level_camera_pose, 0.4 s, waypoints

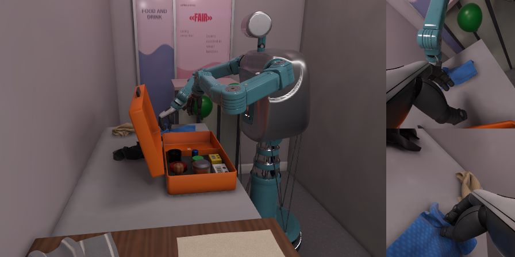R -157 523 1560, -1 100 0, -100 -1 -8, 3, tips 15 34 125, 22 50 126, 4 52 126. L 8 387 1399, -1 100 0, 47 0 -88, 55, tips 15 -12 125, 21 -82 126, 4 -82 126. Base. Camera 1340, 0 31 95, 100 0 0
R461631640499600500400499492003t500500500i500500500m500500500 L502597600499600500547500412055t500500500i500500500m500500500 B500500500

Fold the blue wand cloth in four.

R462627640499600500400499492000t502514495i498491496m500496498 L502597600500600500547500412055t500501500
